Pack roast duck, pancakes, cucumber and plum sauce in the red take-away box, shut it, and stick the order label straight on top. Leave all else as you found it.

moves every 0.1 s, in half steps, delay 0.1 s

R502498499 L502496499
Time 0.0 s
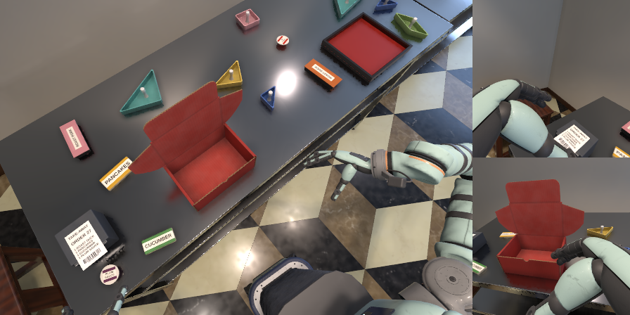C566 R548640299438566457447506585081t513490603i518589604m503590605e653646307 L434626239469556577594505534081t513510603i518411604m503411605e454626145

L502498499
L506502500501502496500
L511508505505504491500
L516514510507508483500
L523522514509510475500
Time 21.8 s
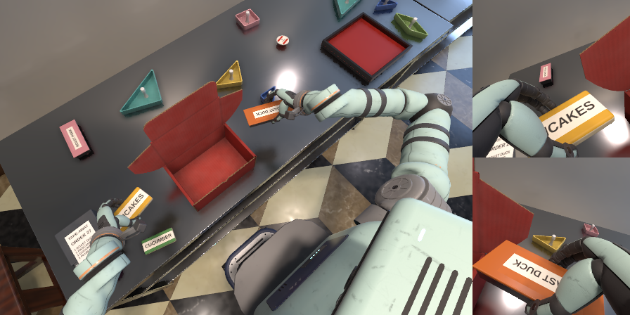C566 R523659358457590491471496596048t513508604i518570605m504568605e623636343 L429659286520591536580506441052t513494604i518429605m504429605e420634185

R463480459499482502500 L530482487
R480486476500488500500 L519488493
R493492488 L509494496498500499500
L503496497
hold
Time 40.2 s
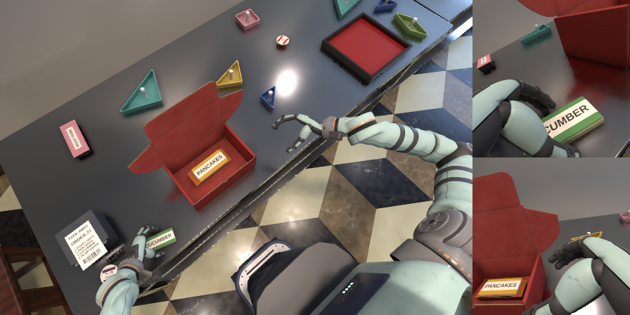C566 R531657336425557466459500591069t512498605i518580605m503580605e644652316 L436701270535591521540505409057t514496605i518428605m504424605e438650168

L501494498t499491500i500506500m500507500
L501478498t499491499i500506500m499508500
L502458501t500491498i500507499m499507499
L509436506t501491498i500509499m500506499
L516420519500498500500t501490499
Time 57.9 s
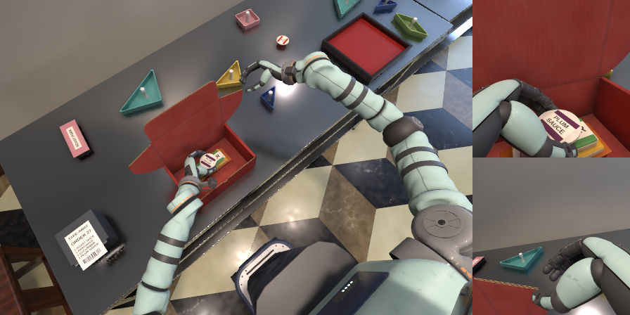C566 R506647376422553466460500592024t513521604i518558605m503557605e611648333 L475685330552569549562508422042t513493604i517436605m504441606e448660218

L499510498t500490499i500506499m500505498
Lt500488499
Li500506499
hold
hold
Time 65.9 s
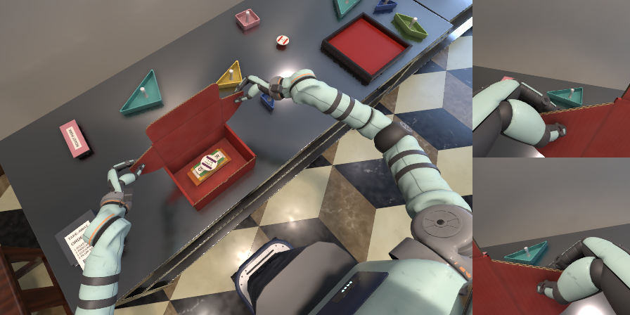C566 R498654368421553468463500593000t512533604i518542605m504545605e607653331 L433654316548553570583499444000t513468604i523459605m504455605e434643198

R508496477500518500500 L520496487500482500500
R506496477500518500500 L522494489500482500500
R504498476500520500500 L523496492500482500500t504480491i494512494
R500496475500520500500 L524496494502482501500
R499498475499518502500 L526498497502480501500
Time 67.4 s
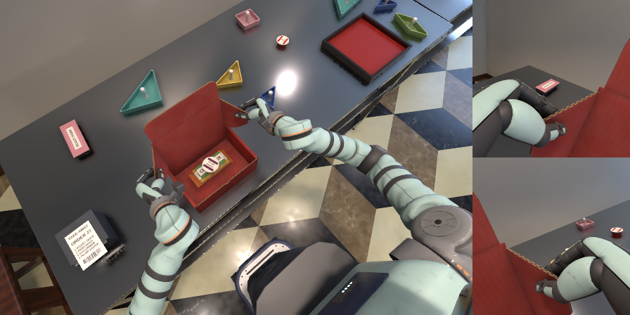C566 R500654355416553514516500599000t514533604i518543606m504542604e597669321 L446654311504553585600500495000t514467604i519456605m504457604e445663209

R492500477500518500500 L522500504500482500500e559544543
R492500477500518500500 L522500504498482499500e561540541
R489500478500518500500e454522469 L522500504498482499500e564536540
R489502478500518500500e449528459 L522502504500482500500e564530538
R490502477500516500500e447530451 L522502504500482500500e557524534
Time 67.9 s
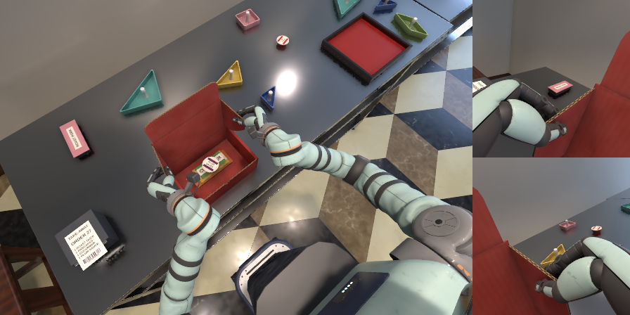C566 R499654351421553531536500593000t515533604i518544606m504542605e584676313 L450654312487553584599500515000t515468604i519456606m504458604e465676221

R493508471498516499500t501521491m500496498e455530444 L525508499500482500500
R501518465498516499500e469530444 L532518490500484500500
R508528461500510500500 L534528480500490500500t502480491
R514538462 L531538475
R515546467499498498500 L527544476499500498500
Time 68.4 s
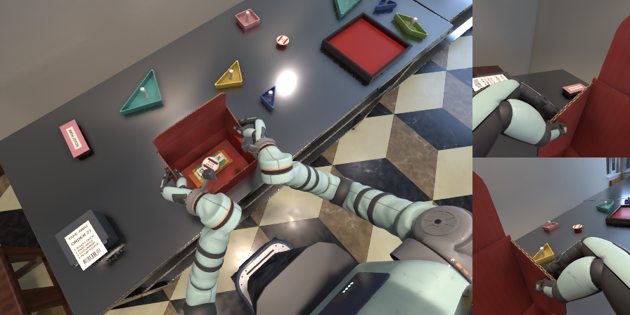C566 R500658345426552542549499587000t515533604i519545606m504543605e578683301 L456658309475552582596501529000t516467604i520455606m504457604e474681224

R514550473497498497500 L522550479
R510550480t499520491 L517550484e501516465
R508546486e531518477 L512546487t500481492i496518492m500503499
R505534491e521516477 L506534493
R499518496
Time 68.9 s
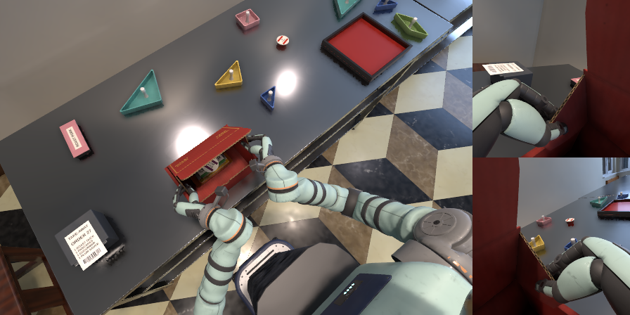C566 R505669338426552543550499587000t515533604i519545606m504543605e587689295 L461669303474552582595500530000t516467604i520455606m504458604e477686214

hold
L503502503
hold
R496502499t500510496i498490496m500498498 Lt500483493i497515493m500501499
R498500499t501500500i500499500m500499500 L501502502498502499500t500485494i497514493
R498498499t500499500i500501500m500501500 L502500501t499487495i497513494m500500499
R500494500t500499500i501502500m500502500 L502500501500502500500t499488496i497512495m501500500
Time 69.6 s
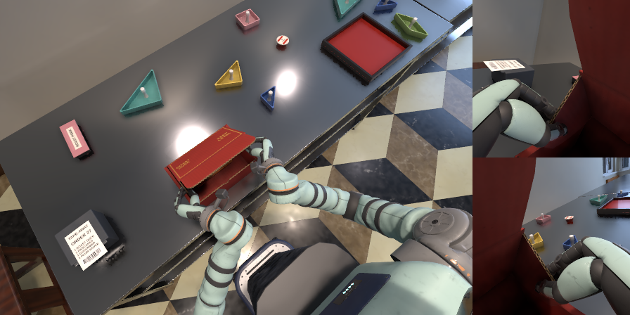C566 R506671338426553542550500587000t515532604i518546606m504544605e588690293 L461671302474552581595500530000t515468604i519456606m503457604e477687213

R502492499t500498500i500504500m500503500 L502500501500500500500t499489496
R503492497t500498500i500504500m500503500 L502500499t499490496i501510496
R506486491t499492499i500508498m500509500 Lm499500500
R512476485t499487500i500515497m500513500 Lt499491496m499500500
R524462481t498483500i499521497m500518500 Lt499491497
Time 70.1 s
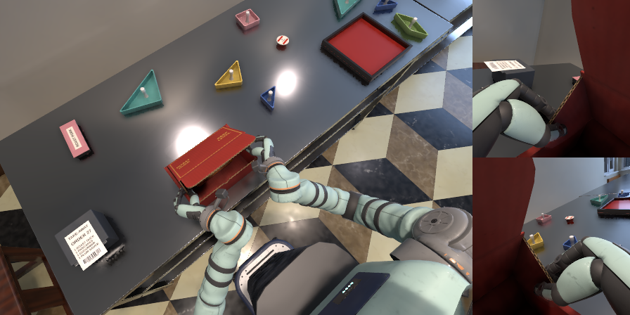C566 R507669338426553541549500587007t515528604i518548607m504548605e587690293 L461671302474552581595500531000t514468604i517456606m504456605e477687213

R538448481t499481500i499521499m500515500e493504488
R537446500494494500500t499480500i500519500m500518500e486498498 Li500509497m500502499
R522456527481484501500t500480500i500515501m500519500e473490509 Lt499491497
R506464545475478501500t500483499i500516500m500521500e465480524
R499470549475478500500t500488499i500512500m500516500e468472541 Lt498491497
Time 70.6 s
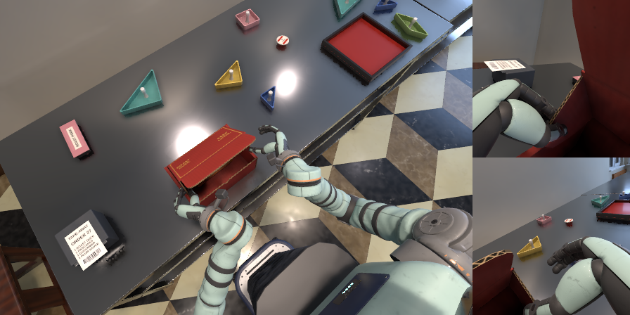C566 R514658337424556533543506590062t513501605i518577605m504574605e583690291 L461671302474552581595500531000t515468604i519456606m503457605e477687213

R495474548473478499500i500507499e474466551
R493476548473476501500e479462554
R487480542475476501500e489460557
R479486534475476501500e497460557
R469494529473478501500e493460548
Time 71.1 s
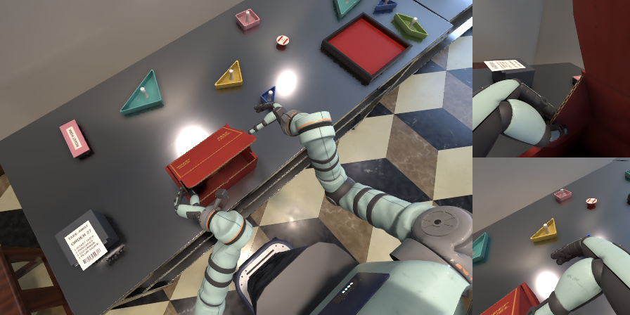C566 R511652349420560500523530593081t513490603i518589604m504590605e577681304 L461671302474552581595500531000t515469604i519456606m503457604e477687213

R463502523473478501500
R453510514473476501500
R443518505473476501500
R434526499475478501500 Lt497491497i498509496
R427532495475478501500e477468517
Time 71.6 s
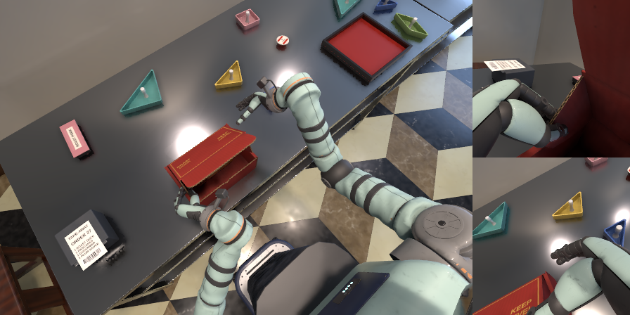C566 R499654354423555467502554584081t513489603i518589604m504590605e571671313 L461671302474552581595500531000t515469604i519456606m503457604e477687213

R422538491473476501500e474464518
R422540491473478501500e467458516
R426540484477478502500e466456512
R436540477481478503500e465460505
R451538466485478502500e475472501
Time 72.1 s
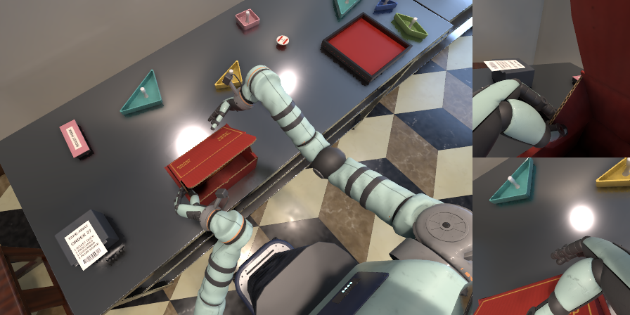C566 R479664351434542438484573566081t513489603i518589604m504590605e563660318 L461671302474552581595500531000t514469604i518456606m503457604e477687213

R468536456491480502500e486490498 Lt496491497
R482528458495484503500e497502497
R491520464497488503500e501504498
R498512477498492501500
R501502488
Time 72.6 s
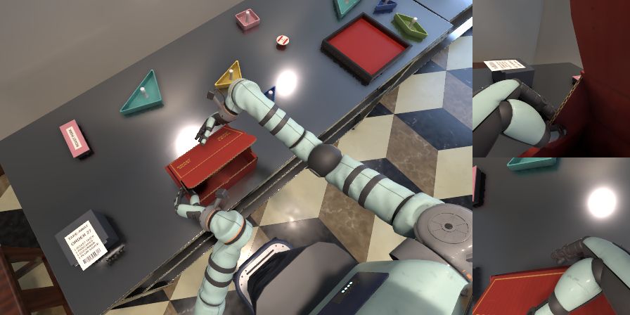C566 R470672341445534424471578555081t513489603i518589604m504590605e560657317 L461672302474552581595500530000t514469604i518456606m503457604e477687213

hold
Rm499499500
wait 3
Rm499499500
hold
hold
Lt498495499i499504499m501500500
Rm499498500 L501496498t500499500i500501500m500501500
L501494498t500501500i500499500m500499500
L502494499t500502500i500498500m499498500
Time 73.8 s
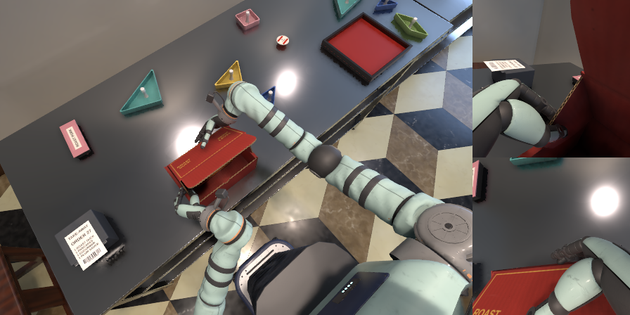C566 R470673340446533423470578555081t513489603i518589604m504590605e560657317 L461671302474552581595500530001t514470605i518456606m504457605e477687213

L503492497t500502500i500497500m500497500
L506486493t500503499i500497499m500496500
R503496495 L513474483t499508499i500489499m500490500
Rm499499501 L518460470t499513500i500485500m500485501
L523448452499502504500t499514500i500484500m500483501
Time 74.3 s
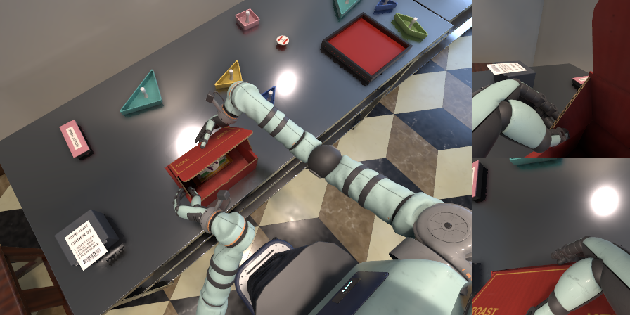C566 R470673340446533423470578555081t513489603i518589604m503589605e560658317 L463667300474552581595500530013t513475604i518449605m503450604e479687213

L530442444495506509500t500508500e513508497
L546452446491510518500t500504500e505504497
L559462456486514527500
L559468474486516529500
Rt499500500m500499500 L548468492486518529500
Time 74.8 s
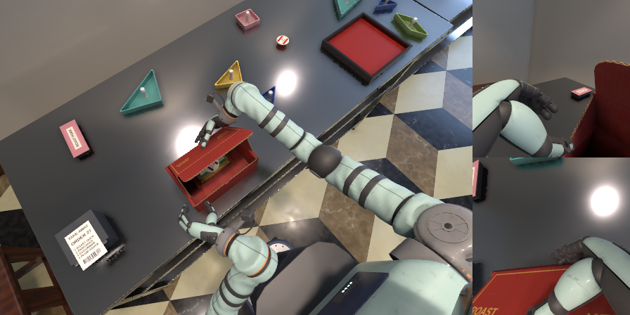C566 R470673340446533423470578555081t513489603i518589604m503590606e560658317 L474655287473555579596517521038t513486604i518436605m503436605e483689212

L538468504483518531500
L532470511483518531500
L530468510484518529500e471474532
L530468510484518529500
L530468510486518529500
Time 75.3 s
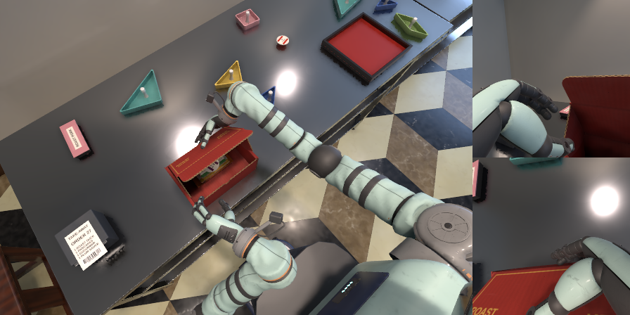C566 R470673340446533423471578555081t513489603i518589604m503589605e560658317 L484647289470558575589546500038t513486604i518435605m503435605e478685219

Rm500499500 L530468510486518529500
L530468510484518529500
Rt499501500 L530468512486518529500
L530468512486518529500e476462535
L527468514484516529500e476460535
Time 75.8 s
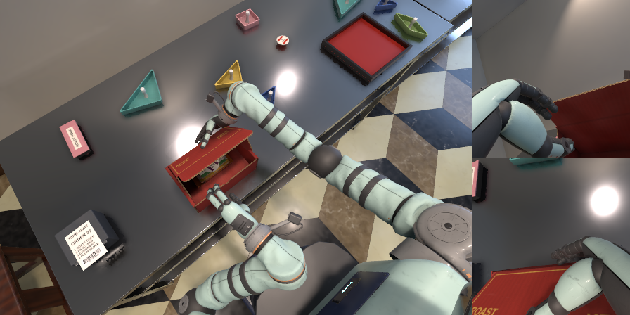C566 R470673340446533423471578554081t513489603i518589604m503589605e560658317 L492639293465560572571567478038t513486604i518435605m503435605e473677228

L521468520484518529500
L515468529486518527500
L506472539487516525500
L496474545487514524500
L492478537491512518500e453434514
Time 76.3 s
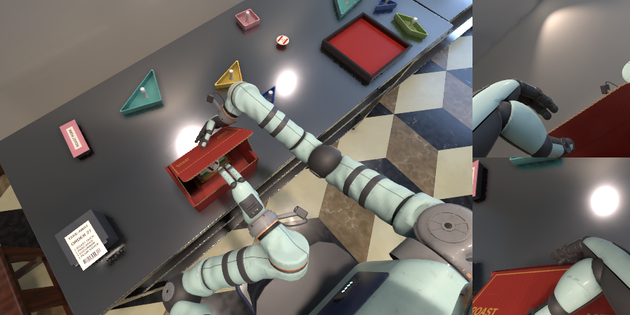C566 R470673340446533423471579554081t513489603i518589604m503589605e560658317 L495632301460560569546578458038t513486604i518435605m503435605e466664237

Rm501500500 L493484527493510512500
L496490514
hold
Rt499501500m499500500
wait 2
Rt499502500
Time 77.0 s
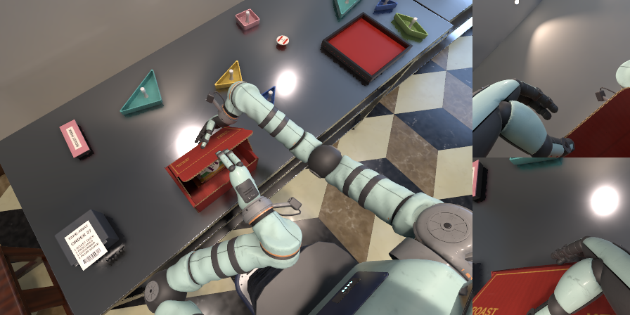C566 R470673340446533423470579554081t513491603i518589604m503589605e560658317 L494629307459560569538580453038t513486604i518435605m503435605e459654239

hold
L501498496
Rt499502500
Rt499503500m500501500
Rt499503501 L503496497
hold
hold
Rt498502500
Rm500499500
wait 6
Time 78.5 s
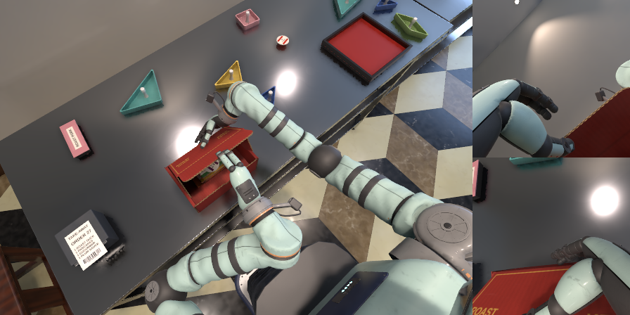C566 R470673340446533423471579554081t513494603i518589604m503590605e560658317 L494629306459560569538580453038t513486604i518435605m503435605e459654239

hold
hold
hold
hold
hold
hold
hold
hold
Rt497502500
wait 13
L501498498t500499500m500501500
L495500505498500499500t500494500i500505500m500505500
L489502510497500497500
Rt498501500 L489504510497500497500t500495500i500505500m500505500
L490504508t500496500i500505500m500505500
L489510510498500499500t500496500i500505500m500505500
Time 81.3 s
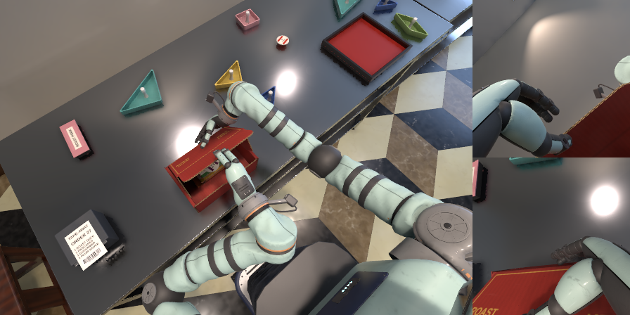C566 R470673340446533423471579554081t513494603i518589604m503590605e560658317 L492631309460562567539578451028t513481604i518440605m503441605e458653239

L491518512t500496500i500505500m500505500
L491520512t500496500i500505500m500505500e482486489
L489520511t500496500i500505500m500505500
L491518510502500501500t500496500i500505500m500505500
L492516508504500501500t500495500i500505500m500505500
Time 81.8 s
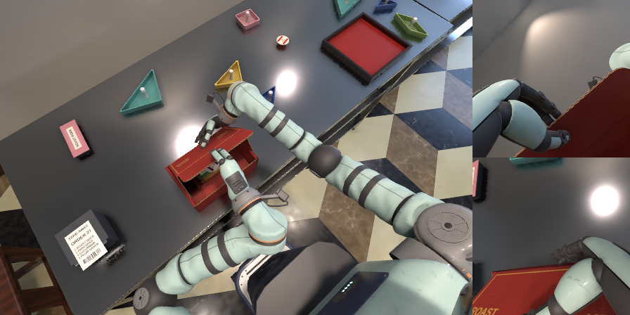C566 R470673340446533423471579554081t513494603i518589604m503590605e560658317 L489636313460563567539578451015t513475605i518448605m503448605e454651236

L497508505505502503500t500495500i500505500m500506500
L500502500507502506500t500495500i500505500m500506500
L503500497509500506500t500495500i500506500m500506500
L503500497510500509500t500495500i500506500m500501500
L503500497512500509500t500495500m500499499
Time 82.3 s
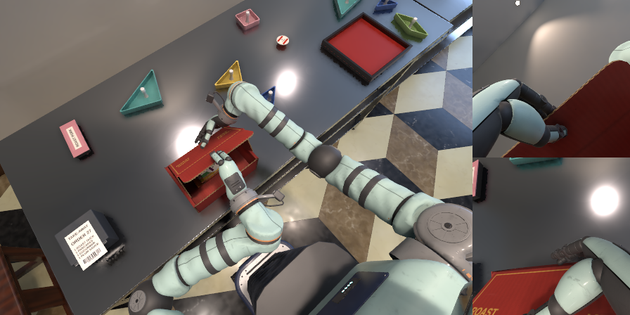C566 R470673340446533423471579554081t513494603i518589604m503590605e560658317 L488638314458556571535582456001t513469605i518455606m503455606e452650235

L501500496514500510500t500493498i499506498m500504498
L501502496514500510500t502480491i498514493m501509496
L501504498515500512500t504468482i498521488m501512494e494492498
L501508498519500515500t505465479i499521487
R501498498 L501510496524500519500i500519488
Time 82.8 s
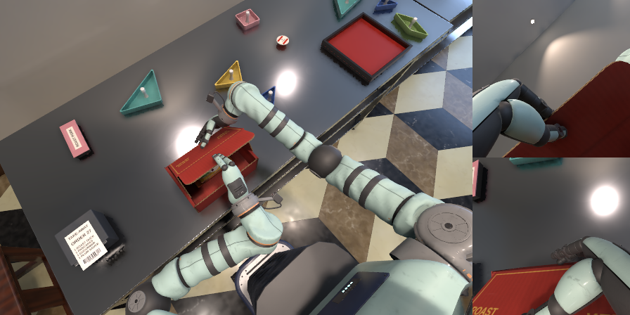C566 R471673340446533423471579554081t514494603i518589604m504590605e560658317 L488639314452541578526591467000t513469605i516459605m504458604e451649234

L503516495529500522500t505468481m500511494e498498499
L504520493531500525500t504469482i498522488m500512493
L503520495529500524500
L503520497527500522500
L503518497526500519500
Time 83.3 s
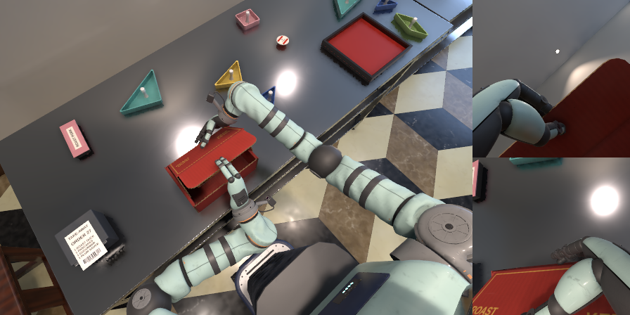C566 R470673340446533423471579554081t514495603i518589604m504590605e560658317 L489643312447510584506600492000t513466604i518456605m504457605e451651233

L502518499523500516500
Rt497501500 L500516500519500515500
L500514500519500515500e509504506
Rt496501500 L499514502519500515500
Rm499499500 L499514502519500515500t504470483m501513492
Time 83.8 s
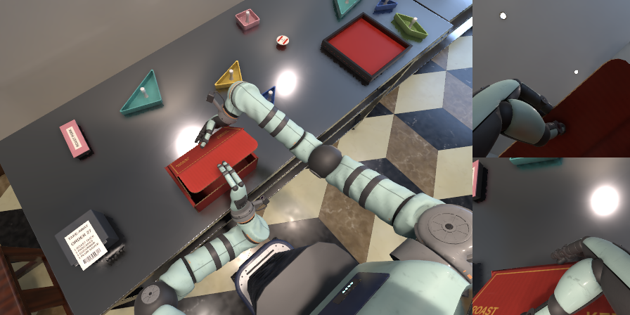C566 R470672340446533423471579554081t514495603i518589604m504590605e559657317 L490647311448486584491599511000t513466604i518456605m504457605e454654233

L498520501515498512500
L497526503512500509500
L494532507509500506500
L491534510
Rt495500500m499498501 L489534511
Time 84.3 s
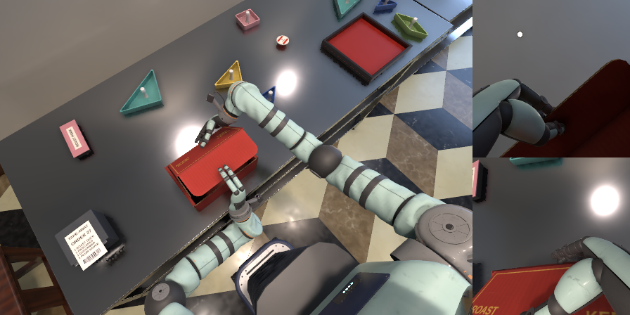C566 R471672340446533423470579554081t515495603i518589604m504591605e559657317 L490653311450471581482596523000t513466604i518457605m502457605e457659234

L486528513500500500500
L489516510
Li498519489m502513493
Rt494500500m499498500
L495500505
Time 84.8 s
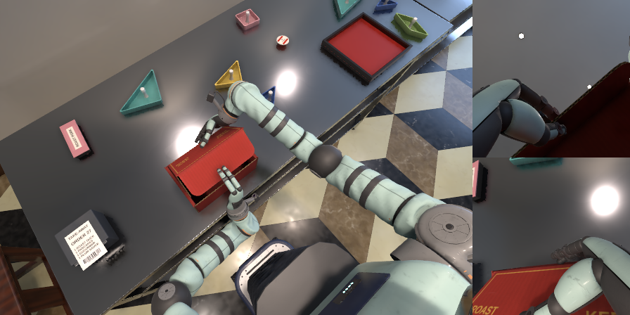C566 R471672340446533423471579554081t515495604i518589604m504590605e559657317 L489658312450469581481595524000t513467604i518458605m503456605e460662233

Rm499497500
hold
Rt493500499
hold
hold
hold
Rt493500499
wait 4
Rt492500500
hold
Rt492500499
hold
Rm499497501
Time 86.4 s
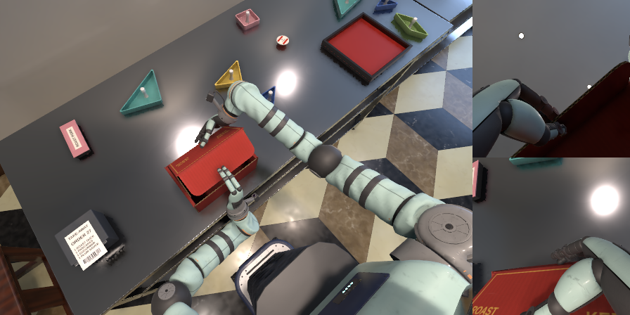C566 R470672340446533423471579554081t514495604i518589604m503590605e559657317 L489658312450469581481595524000t513467604i517458605m504456605e460663233

Rt492500499
R501500496502498501500
hold
hold
hold
Rt491501499m499497500
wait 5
Rm500497501 Li498519490m501514492
hold
hold
hold
hold
Rt490501499
hold
hold
hold
hold
Rm500496500
hold
Rt491501499
hold
hold
hold
Rm499497501
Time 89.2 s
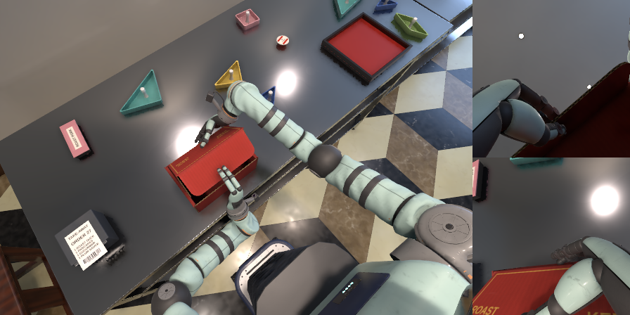C566 R470672340446533422470579554081t514495603i518589604m504590605e559657317 L489658312450469581481595524000t513467604i518458605m503456605e460662233

Rm499498501
hold
hold
Rt492501500
hold
Rm499497500
Rt492500499
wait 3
L495502505t503471484i498516492m502513493
L492504506t502478490i499511495m501511495
L489508510t502483493i499507497m501509496e505500505
Rm499498501 L489512511t501487495i499505498m502509496e507500506
L486514513495498495500t501489496i498503499m503508496e507502504
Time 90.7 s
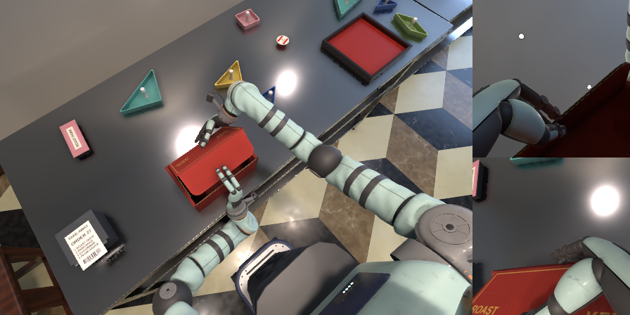C566 R470672340446533422470579554081t514495603i518589604m503590605e559657317 L489659313450469581480595524000t513468604i519457605m501455605e461663233

L486512515493500494500t500491497e503502503
L488508515492500492500t499492498i499504499m502509497
L491506512490500491500t499493498m502509496
L494502509t500493498m502510496
Lt500492498i500505498
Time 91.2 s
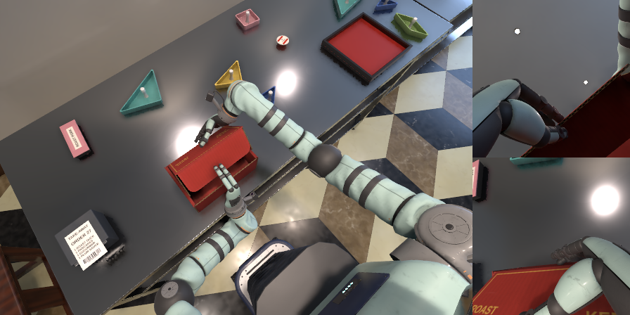C566 R470672340446533422470579554081t515495603i518589604m503590606e559657317 L487662315449474582483596521007t512472605i518454607m503450607e461663234

hold
Rm500498500
Lt500491498i500504499m500510497
hold
hold
Lt501491498
hold
hold
Rm499498500
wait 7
Lt502491498
hold
hold
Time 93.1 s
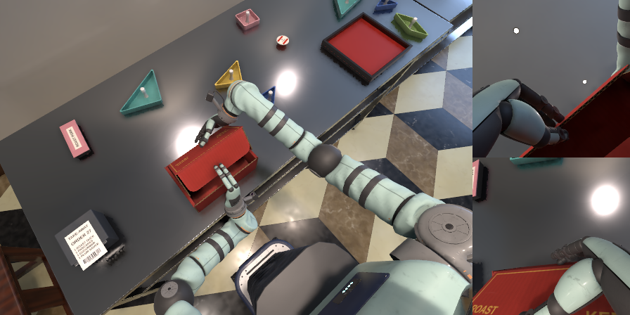C566 R470672340446533422470579554081t515495603i518589604m503589605e559657317 L487662315449474582483596520009t512473606i518454606m503450607e461663234

Rt490501500
hold
hold
R502500494m500499500
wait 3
L494502507493500494500t502494499i499502499m501506498
Rt489500499 L492506506490500491500t500499500i500501500m500501500
L494506507483500485500t500500499i500499500m500499500
L495502505478500482500t500500499i500499500
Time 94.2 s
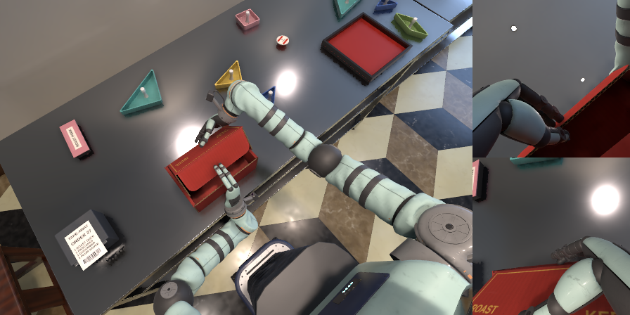C566 R470672340446533422470579554081t515496604i518589604m504590605e559657317 L486663316448479583487598516013t512476606i518452607m503448608e461663233

L496502501475500479500t500500499i500497500m500500499
Rm499498501 L498502499471500476500t500499499i500497499m500500499
R503500495504500501500 L501502498469500475500t500501499i500492499m500497498e483486495
R503500495505498503500 L501502496469500475500t501504499i500485497m501494498
R503500495507496504500 L503502495469500475500t501509498i500484499m501490497
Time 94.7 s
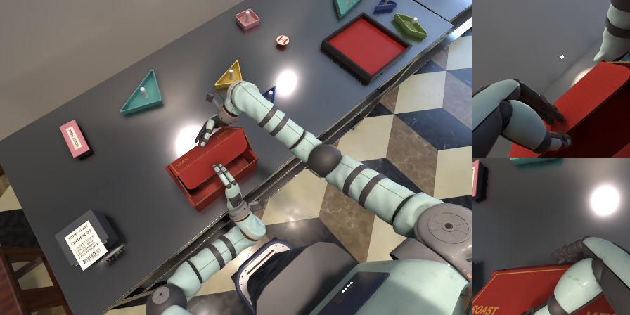C566 R470672340446533423471579554081t514495604i518589604m503589605e559657317 L486665316447507584504600494021t512481606i518451606m503443608e457661231

R504500493507496504500m499499500 L504500493469500475500t501508498i500489499m501490497
R506502493507496504500t492500499 L506500491471500476500t500502499i500496500e491492494
R506502493509496505500 L506500491471500478500
R506502493511496507500t493500499 L506500491471500478500m500497501
R506502491511494507500 L506502491471500478500t500498501
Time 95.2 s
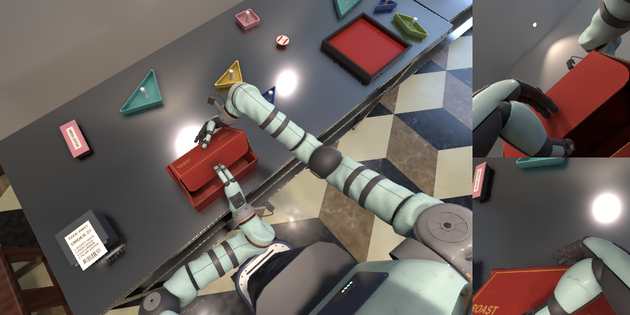C566 R471673340447536423466574558081t513495603i518589604m503589605e561659317 L488667314452541578525591468039t513487604i518436605m504433603e454660229

R506502491514492508500 L508506492473500478500i499500501m500499502
R508504492518492509500m500499500 L508510492478500482500m500500502e501506498
R508506492520492510500m501500500 L506514491485500488500m500500502
R508506492520490510500 L506520491m500500502
R509506490522490510500 L506522491497500497500i500499500
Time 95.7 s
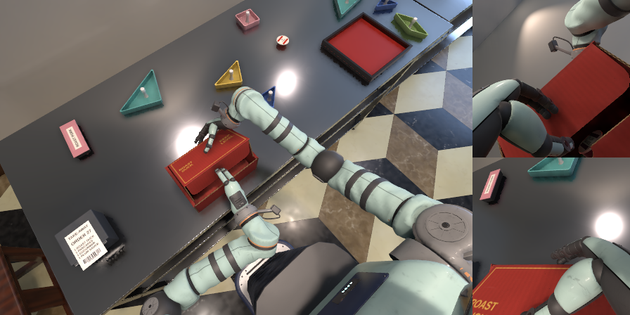C566 R472674338449543426458563565081t514495603i518589604m503589605e563663315 L490671311461564566540577450036t513485605i517437606m504436604e455662227

R509508490524492511500 L506522493
R507508489524494511500t492499499 L505518495
R506506491521494508500 L503512497m499496502
R504506493514496504500 L501506498m499494502
Lm500493502
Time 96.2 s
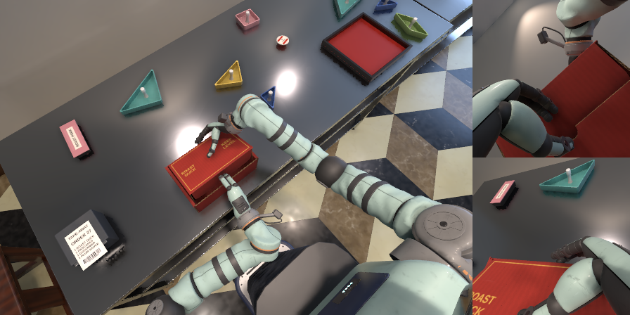C566 R473675337450553432449546573080t517497603i518589604m504590605e567668313 L492676309462565566541576449034t513485605i517437606m504440605e456666225

Lm500492501
hold
Rt489499499 Lm500491501
Lm500490501
Rt488499499
Lm500489501
Lm500489501
Lm499489500
Lm499488500
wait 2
R502504494t487499499 Lm500488501
hold
